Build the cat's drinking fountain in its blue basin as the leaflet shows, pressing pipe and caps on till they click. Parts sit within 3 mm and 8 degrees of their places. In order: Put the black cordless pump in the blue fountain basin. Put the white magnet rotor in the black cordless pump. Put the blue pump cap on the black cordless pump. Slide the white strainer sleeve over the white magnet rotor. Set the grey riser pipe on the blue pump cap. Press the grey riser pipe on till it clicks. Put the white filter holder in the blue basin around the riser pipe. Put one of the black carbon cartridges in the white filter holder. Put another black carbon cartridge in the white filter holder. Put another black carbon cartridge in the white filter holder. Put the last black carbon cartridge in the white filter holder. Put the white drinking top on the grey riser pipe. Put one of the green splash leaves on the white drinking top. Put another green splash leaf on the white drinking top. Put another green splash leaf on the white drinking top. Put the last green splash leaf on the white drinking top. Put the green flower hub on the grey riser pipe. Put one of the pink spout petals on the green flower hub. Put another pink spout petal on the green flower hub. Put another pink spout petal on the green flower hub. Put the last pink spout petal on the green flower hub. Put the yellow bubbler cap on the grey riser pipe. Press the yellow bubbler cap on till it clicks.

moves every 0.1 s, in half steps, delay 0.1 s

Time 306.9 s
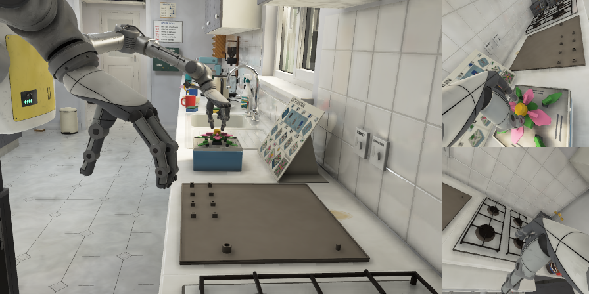C515 R468543382500600500597500475104t509490633i525612635m506613635r489613631e359479371 L498577636500600499424501564023t514476634i516423636m507451577r489456569e400495670

L524488475m500500502r500501502
L524498477
L514506488m500500502
L500510498m500501501
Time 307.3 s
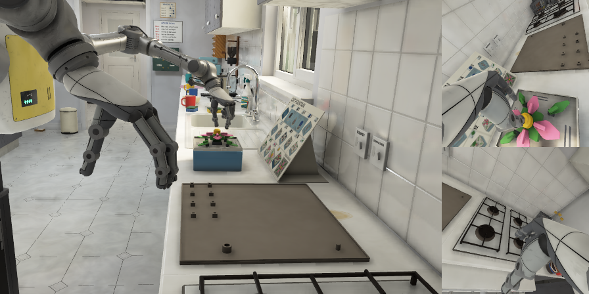C515 R468543382500600500597500475104t509490633i525612635m506613635r489613631e359479371 L503576632500600500424500565022t514476634i516423636m507452579r489457571e404497669

L496510501m500501501
L496508501m500501501
L498512502
L498514502
